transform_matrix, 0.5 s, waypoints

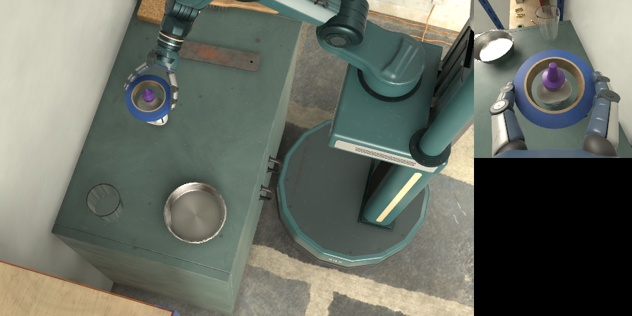R 591 164 132, 15 81 -57, 99 -17 1, 104, tips 0 -58 123, 10 61 123, -10 60 123. Camera 209 735 1648, 9 -30 -95, -96 -27 0
matrix: 0.088 0.985 0.148 0.591 0.560 -0.172 0.811 0.164 0.824 0.011 -0.566 0.132; gripper: 0.104; thumb: 0.000 -0.058 0.123; index: 0.010 0.061 0.123; middle: -0.010 0.060 0.123

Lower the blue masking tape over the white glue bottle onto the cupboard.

matrix: 0.089 0.985 0.150 0.591 0.561 -0.174 0.809 0.163 0.823 0.012 -0.568 0.056; gripper: 0.089; thumb: 0.000 -0.029 0.126; index: 0.010 0.033 0.128; middle: -0.010 0.036 0.129
